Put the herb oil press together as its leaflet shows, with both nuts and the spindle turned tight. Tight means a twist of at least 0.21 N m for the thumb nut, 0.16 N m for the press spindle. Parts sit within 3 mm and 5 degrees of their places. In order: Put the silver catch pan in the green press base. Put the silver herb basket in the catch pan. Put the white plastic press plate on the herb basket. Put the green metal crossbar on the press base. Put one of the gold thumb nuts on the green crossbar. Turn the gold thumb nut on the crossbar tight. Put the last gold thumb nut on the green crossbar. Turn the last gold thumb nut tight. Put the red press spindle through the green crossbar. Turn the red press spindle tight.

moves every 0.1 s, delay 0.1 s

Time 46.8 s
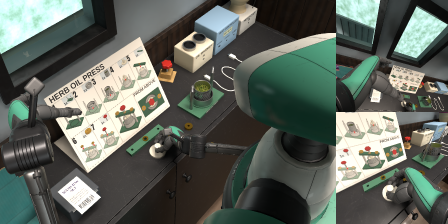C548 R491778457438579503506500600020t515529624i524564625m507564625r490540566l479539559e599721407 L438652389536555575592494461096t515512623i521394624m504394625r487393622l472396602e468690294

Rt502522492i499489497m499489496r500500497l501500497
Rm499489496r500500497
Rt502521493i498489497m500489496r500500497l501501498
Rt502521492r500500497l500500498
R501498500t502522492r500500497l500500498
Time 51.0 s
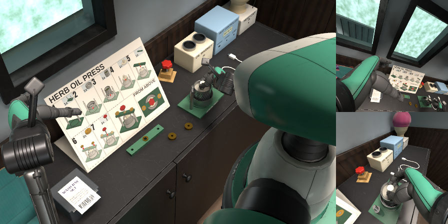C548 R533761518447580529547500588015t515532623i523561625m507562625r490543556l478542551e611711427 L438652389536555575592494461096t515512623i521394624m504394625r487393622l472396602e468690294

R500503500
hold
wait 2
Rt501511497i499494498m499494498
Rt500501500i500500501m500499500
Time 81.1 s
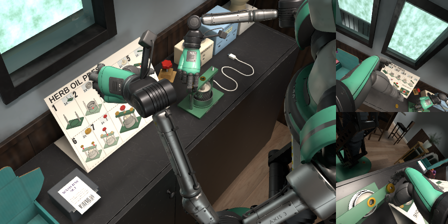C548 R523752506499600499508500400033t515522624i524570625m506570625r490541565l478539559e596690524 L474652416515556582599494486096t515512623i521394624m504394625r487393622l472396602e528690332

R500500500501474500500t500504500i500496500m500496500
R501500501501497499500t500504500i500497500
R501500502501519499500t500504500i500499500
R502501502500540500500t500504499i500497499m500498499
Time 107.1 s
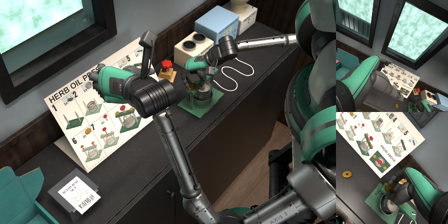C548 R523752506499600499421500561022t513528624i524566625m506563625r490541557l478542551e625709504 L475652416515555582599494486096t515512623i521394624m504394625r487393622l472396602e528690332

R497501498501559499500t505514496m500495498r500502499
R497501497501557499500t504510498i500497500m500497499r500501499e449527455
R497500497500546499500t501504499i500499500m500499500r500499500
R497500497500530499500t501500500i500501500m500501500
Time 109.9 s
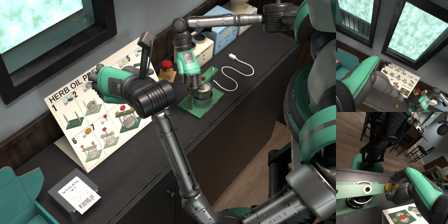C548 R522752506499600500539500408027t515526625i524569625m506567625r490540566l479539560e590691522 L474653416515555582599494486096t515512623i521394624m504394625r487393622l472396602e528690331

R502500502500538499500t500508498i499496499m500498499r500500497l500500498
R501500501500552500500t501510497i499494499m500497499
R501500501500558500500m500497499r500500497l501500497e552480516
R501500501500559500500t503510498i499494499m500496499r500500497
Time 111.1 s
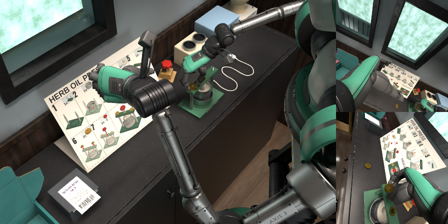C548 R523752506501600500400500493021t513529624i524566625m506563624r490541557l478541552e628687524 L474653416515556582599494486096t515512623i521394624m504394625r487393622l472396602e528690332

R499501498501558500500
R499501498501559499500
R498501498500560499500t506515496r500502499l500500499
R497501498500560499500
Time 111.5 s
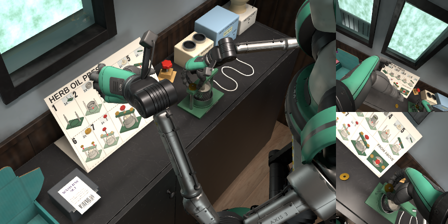C548 R523752506500600500426500567021t513529624i524566625m506564624r490542557l478542552e624711502 L475652416515555582599494486096t515512623i521394624m504394625r487393622l472396602e528690332

R497501498501559499500e450533452
R496500497501553499500t503508498i499497499m500499499
R496500498500540499500t500501500i500499500m500499500r500499500l500500501
R497501498500526499500t501499500i500501500m500501500
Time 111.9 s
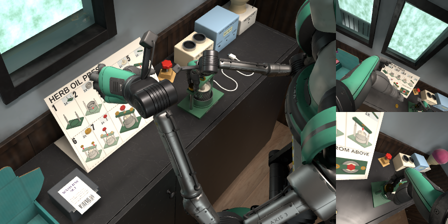C548 R523752506499600500494500600022t511528624i524566625m506565624r490543556l478541551e607721485 L475652415515555582599494486096t515512623i521394624m504394625r487393622l472396602e528690332

R498501499500512499500t503498500i500502500
Rt502499500i500503500m500501500
R499500498t501498500i500503500m500502500
Rt501493500i500507500m500508500r500498502l501499502
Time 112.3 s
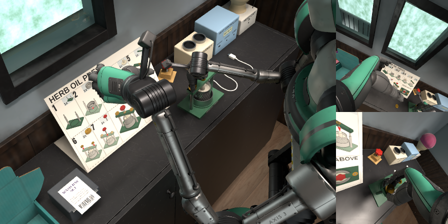C548 R522752506499600500511500599027t512525624i524568625m506566624r490542556l478541552e603722483 L474652416515555582599494486096t515512623i521394624m504394625r487393622l472396602e528690332

Rt502493500m500509500r500498506l501499503
Ri500504501m501508501r500499506l501498505
R500500500500499499500m500502501l500499503
R500499500500491500500r500500502l500500503
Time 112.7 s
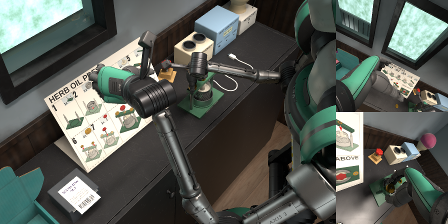C548 R522752506500600500510500599042t514519624i524575625m506576625r490540562l478540556e603722483 L474652416515555582599494486096t515512623i521394624m504394625r487393622l472396602e528690332

R500498500500482500500m500499500r500500502l500500502
R500498500500472500500r500500502e525491523
R500499501500465500500t501502500i500497500m500498500r500500503l501499502
R501500501500461501500t501504500i499497500r500500502
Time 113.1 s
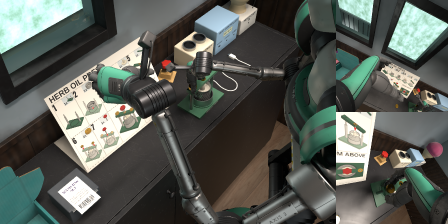C548 R522751505500600500481500598042t514518624i524575626m506575625r490540564l478539558e612718491 L474652416515555582599493486096t515512623i521394624m504394625r487393622l472396602e528690332

R501500501499461501500t501513499i499493499m500494499r500500499l501500499
R501499500499466501500t500503500i500496500m500496500r500500501l500500501
R500498500500473501500t500502500i500495500m500495500r500500501l500500501
R500499500500484500500t499496500i500496500m500496500l500500501e511487517
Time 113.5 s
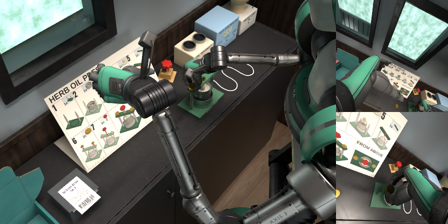C548 R522752505500600500435500576029t515525624i524569625m506570625r490540566l479539559e623711502 L474652416515555582599494486096t515512623i521394624m504394625r487393622l472396602e529690331

R500500500500493500500m500496500
Rt501511498i499495499m500496499r500500499l500500499
Rt502522495i499491498m500492497r500500497l501500497
Rt503528491i499488496m500489495
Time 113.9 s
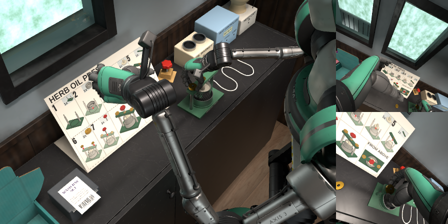C548 R522752505500600500428500569024t515526624i523564625m506566625r490540566l479539559e624709504 L474652416515555582599494486096t515512623i521394624m504394625r487393622l472396602e528690332

R500499500500501500500t503532487i498485494m499485493r500500497l501501497
R500500501500504500500r500500497l501500497
R500501501500508500500t502532487i497483494m499483493r500500497l500500498
R500502501500514500500r500500497l500500498
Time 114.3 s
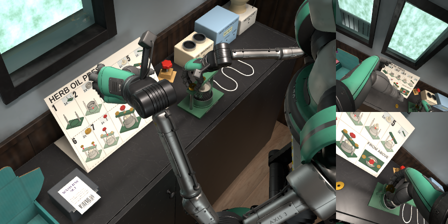C548 R522752505500600500430500572020t516529623i523563624m505565624r490540561l479539555e623711502 L474652416515555582599494486096t515512623i521394624m504394625r487393622l472396602e528690331

R500503501500520500500r500500497l500500498
R501503501500524499500
R501503501500524499500t504533486i498486495r500501498l500501498
R501503501500524499500
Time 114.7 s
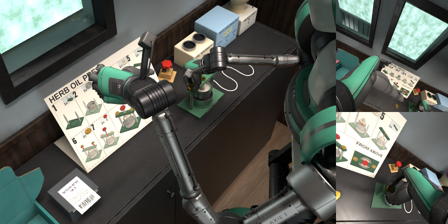C548 R521752505499600500452500588020t514529623i523561624m505566624r490540558l479539553e617716495 L474652415515555582599494486096t515512623i521394624m504394625r487393622l472396602e528690331

R502503501500524499500
R502503500500525499500r499501499l500501499
R502503500500524499500
R501503500500524499500e479506485
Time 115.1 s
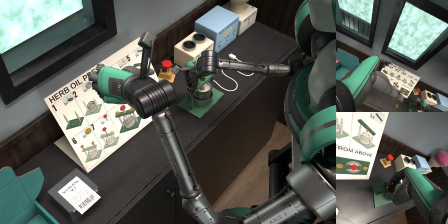C548 R521752506499600500484500599020t514529623i523562625m505566624r490541557l478541551e609720487 L474652416515555582599494486096t515512623i521394624m504394625r487393622l472396602e528690332

R501503499499523499500r500502499l500501499
R502502499499516499500
hold
R502503499500502500500
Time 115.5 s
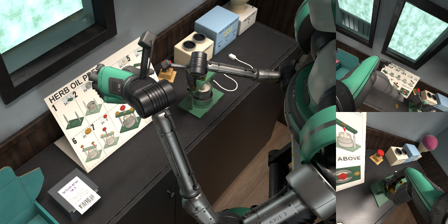C548 R521752506500600500509500600020t513529623i523562625m505566625r490543556l478542551e603721483 L474653416515555582599493486096t515512623i521394624m504394625r487393622l472396602e528690332

hold
hold
R503502499499500499500t505526490i498488496m500485494
R504502499499499499500t502510497i499495498m500494498
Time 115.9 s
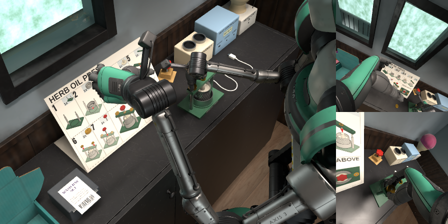C548 R521752506499600501510500600020t513529623i523561624m505566625r490543556l478542550e603721483 L474652416515555582599494486096t515512623i521394624m504394625r487393622l472396602e528690332

Rt500499500i500501500m500501500
R503501499500499499500i500501500
R503500499500498500500t500499500i500501500m500502500
R503499500t500499500i500501500m500502500
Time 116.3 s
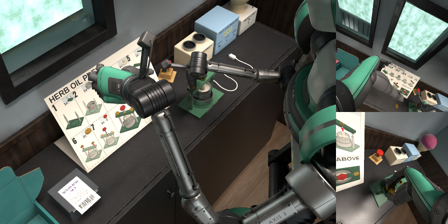C548 R521752506500600500508500600025t513527624i524564625m505568625r490543556l478542550e604721484 L474653416515555582599493486096t515512623i521394624m504394625r487393622l472396602e528690332

Rt500495500i499505500m500505500r500500501l500500501
Rt500488500i500512500m500510500r500497503l500498504
Rt501489500i500513500m500507500r500497504l501497504
Rt501494500i500507500m501503500r500500505l501499503
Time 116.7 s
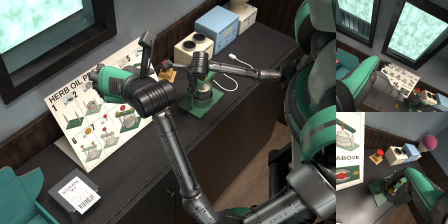C548 R522752506499600500507500600041t513519624i524573625m505576625r490541558l478541553e604721484 L474652416515555582599494486096t515512623i521394624m504394625r487393622l472396602e528690332

Rt501500500r500500504l501500502
Rl500500502
R500500500500494500500t501503500r500499504l500499504
R500500500500485500500t501507500i500498500m500498500r500500503
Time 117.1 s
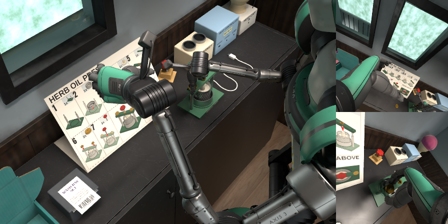C548 R522752506499600500507500600046t514516624i524577625m506577625r490541563l478540556e605721484 L474652416515555582599494486096t515512623i521394624m504394625r487393622l472396602e528690332

R500500501500471500500t500501500r500500503l501500503
R501500501500456500500t500502500m500498500r500500501l501500501e539484535
R502500501500446500500t500507499i500496500m500496499r500500498l501500498
R502500501499442501500t500501500i500499500m500499500r500500499l501500500
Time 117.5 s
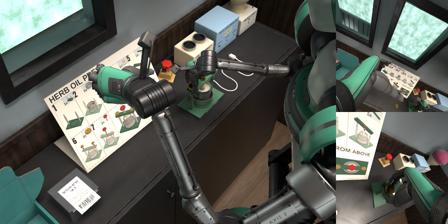C548 R522752506500600500460500592040t515520624i524576625m506575625r490540566l479539559e618715497 L474653416515555582599494486096t515512623i521394624m504394625r487393622l472396602e528690332

R501499502499442501500t500497501m500501501r500500501l500500501e537455551
R500498502500442501500m500502501
R499499501500443501500
R499499501499446501500
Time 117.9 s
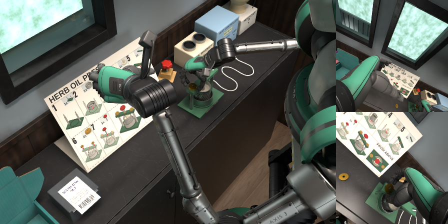C548 R523752506501600501406500533041t515519624i524575625m506575625r490540566l479539560e629695517 L474652416515555582599494486096t515512623i521394624m504394625r487393622l472396602e528690332

R499498501499450501500
R499497502499455501500
R498498503499459501500
R498499504500461500500
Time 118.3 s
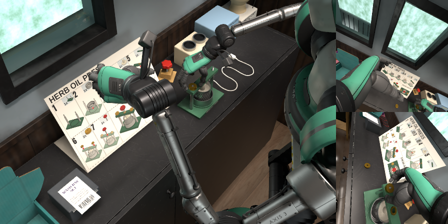C548 R523752506501600501406501466041t515519624i524575625m506575625r490540566l479539560e620673532 L474652416515555582599494486096t515512623i521394624m504394625r487393622l472396602e528690332

R499499502499457500500
R500499499499453501500t500502500i500499500m500498500
R499499498499448501500t500504499
R499499498500444500500t500508499i500497500m500496499r500500498l500500498
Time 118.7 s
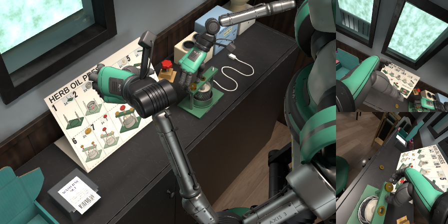C548 R523752507500600500443500418040t515520624i524574625m506574625r490540566l479539560e612684529 L474652416515556582599494486096t515512623i521394624m504394625r487393622l472396602e528690332

R498499498500441500500t500503500m500496500r500500499l501500500
R499499499500442500500t500503500i500496500m500495500l501500500
R499499500500452500500t500502500i500496500m500496500r500500501l500500501
R500499501501466500500t500503500i500496500m500495500
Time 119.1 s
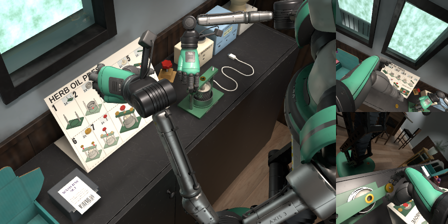C548 R522752506499600499520499402030t515525624i524570625m506569625r490540565l479539559e593691523 L474653416515556582599494486096t515512623i521394624m504394625r487393622l472396602e528690332

R501500501501489499500i500496500m500497500
R501500501501510499500t500499500i500500501m500499500
R501501502501533499500t500504499i500498499m500498499r500500499l500500499
R501501502500549500500t501510498i499495499m500495498r500500497l501500497
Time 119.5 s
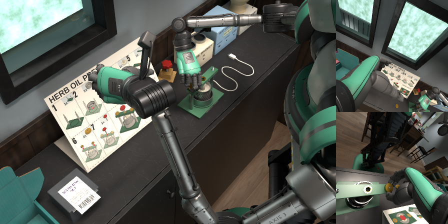C548 R522752506500600500527500404026t515526624i524569626m506566625r490540566l479539560e594691523 L474652416515555582599494486096t515512623i521394624m504394625r487393622l472396602e528690332

R501500502500557500500t501514497i499493498m500493498e551483515
R501500502500559500500t502512497m500493497r500500497l501501497
R501500502500556500500t505512497i499491498m499491497r500500497l501501497
R501500502500552501500t507511497r500500497
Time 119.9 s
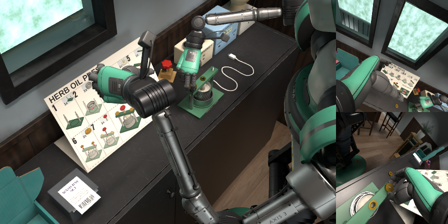C548 R522752507501600500451501413021t511531623i524568625m507565625r490540562l479540556e613683529 L474652416515555582599494486096t515512623i521394624m504394625r487393622l472396602e528690332

R501500501501548501500t508511498i498490498m500493498r500500497l500500498
R502500499500544501500m500495498r500500497l500500498e516473507
R502500496499540501500e521505494
R503501495499541500500t509506499i499493498m500501501r500501498l500501498e527537479
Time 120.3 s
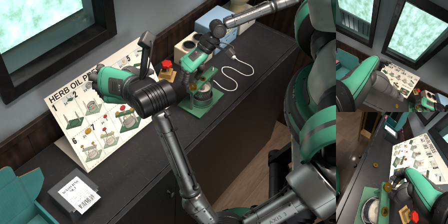C548 R522752507500600500408500460015t510533623i524567626m506560623r490540559l479540553e621674531 L474653416515555582599493486096t515512623i521394624m504394625r487393622l472396602e528690332

R503501496499546500500t511503500i499495499m500502502e527557465
R503501495500551500500t510500500i499497499
R502500494500556500500t508498501i500498500m500501500r499501500l500500501
R500500495501559500500t505499501i500498500m500501500r499501501l500500502
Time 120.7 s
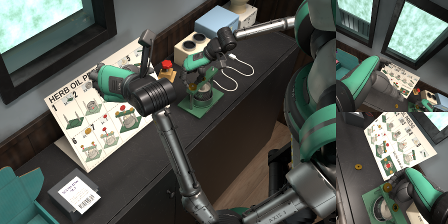C548 R523752507500600500403501523018t510531623i523567625m506561625r490541557l479541552e629698515 L474652416515556582599494486096t515512623i521394624m504394625r487393622l472396602e528690332

R498499496501560500500t503500500i500499500r500500503l500499503
R497499497501560500500t503501500r500500503e462545449
R497500498501560499500t503501500m500501500r500499503l501499503
R498499498501557499500t503502500i500500499l501500501
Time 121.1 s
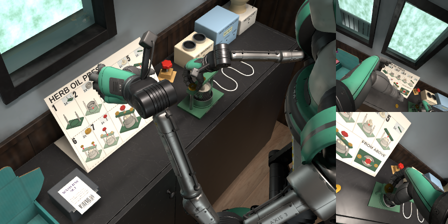C548 R523752506499600499452500588024t511526624i524567626m506563625r490541560l478540555e617717494 L474652416515555582599494486096t515512623i521394624m504394625r487393622l472396602e528690331

R498499497501546499500t501502500i500501500r500500499l500500499
R498499498501531500500t500501500
R499499499500507500500t499500500i500502501m500500499
R501499500500486500500t500498499i500502500m500500499e512496513
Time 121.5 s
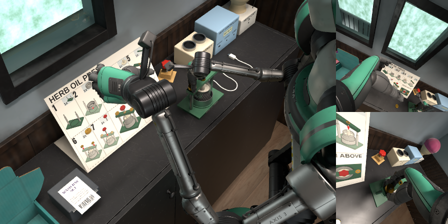C548 R522752506499600500506500600026t511526625i524568625m506566626r490541560l478540554e605721484 L474653416515555582599493486096t515512623i521394624m504394625r487393622l472396602e528690332

R501500501500465500500t500497500i500503500m500501500
R501500502500451500500t501495500i500505500m500506500r500500501l500500501
R501499502500443500500t502493500i500506500m500510500r500500502l500500502e547470546
R501499501500442501500t503499500i500501500m500504500
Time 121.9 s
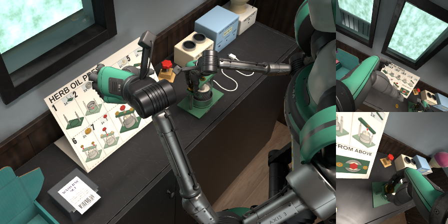C548 R522752506501600500455500589034t511522624i524572626m506570625r490541561l478540555e620714498 L474652416515555582599494486096t515512623i521394624m504394625r487393622l472396602e528690332

R501499501500442501500t503500500r500500502l501500502
R500499501499442501500t502505500i500496500m500497500r500499504l501499504
R499498501499443501500t501506500i500494500m500495500r500499504e507437555
R499497501499445501500i500494500m500495500
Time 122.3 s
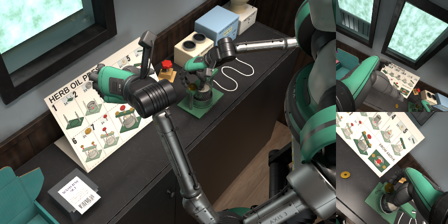C548 R523752506501600500404501528034t515523624i524571626m506571625r490540564l479539559e629693519 L474652416515555582599494486096t515512623i521394624m504394625r487393622l472396602e528690332

R499497502499456501500t500504500i500495500m500495500
R498497502499470502500t501500500i500497499m501500500
R499499501499491501500t501504499i499495498m500499499r500500499l500501499
R501499500500512500500t501511497i499493498m500497498r500500497l501500497
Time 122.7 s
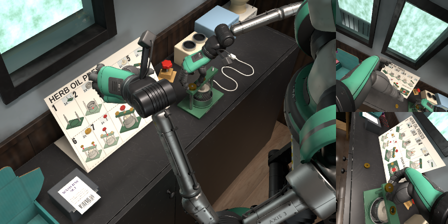C548 R522752506500600500404500474027t515526624i524568626m506567625r490540566l479539560e623676530 L474653416515556582599493486096t515512623i521394624m504394625r487393622l472396602e528690332

R502500499500532500500t500510498i499494499l501500497
R501500499500547500500t501509498i499493499m500497500r500500497l501500497
R500500500500555500500t503509498i499492498m500496499r500500497l501500497
R499500500500558500500t505510498i498491498m500495499r500500497
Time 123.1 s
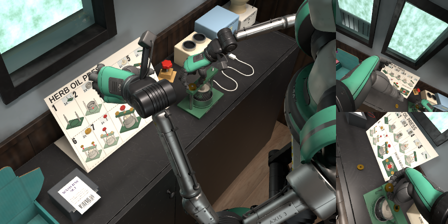C548 R523752506500600499402501522022t512529623i524567626m506565624r490540562l479539556e629696517 L474652416515555582599494486096t515512623i521394624m504394625r487393622l472396602e528690332

R499500499501559500500t506512497i498490497r500500497l500500498
R498500497501559499500t508512497i498492498r500500497l500500498
R498500496501558499500t510510498i499493498l500501498
R496499494500557500500t510506499i499496499m500501500
